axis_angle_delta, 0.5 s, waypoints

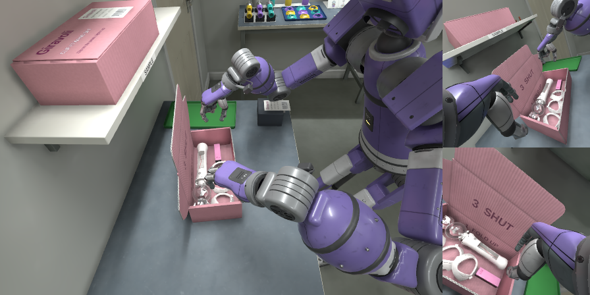R 536 -111 1001, 5 -1 -100, 100 0 5, 24, tips 15 20 124, 15 74 125, 6 44 74, -10 40 66. L 506 225 1056, 14 -24 -96, -70 66 -27, 60, tips 14 -9 124, 21 -84 125, 4 -84 125, -13 -85 122. Base. Camera 523 555 1552, 0 -69 -73, -100 7 -6

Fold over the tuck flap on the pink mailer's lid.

right position: -0.1 0.0 1.0; rotation: 0.39 0.92 0.00 0.5; gripper: 2.4; thumb: 0.0 0.0 0.0; index: 0.0 0.0 0.0; middle: 0.0 0.0 0.1; ring: 0.0 0.0 -0.1
left position: 0.0 0.0 1.0; rotation: 0.37 0.93 -0.05 0.5; gripper: 6.0; thumb: 0.0 0.0 0.0; index: 0.0 0.1 0.0; middle: 0.0 0.1 0.0; ring: 0.0 0.1 0.0
base: 0.0 0.0 0.0
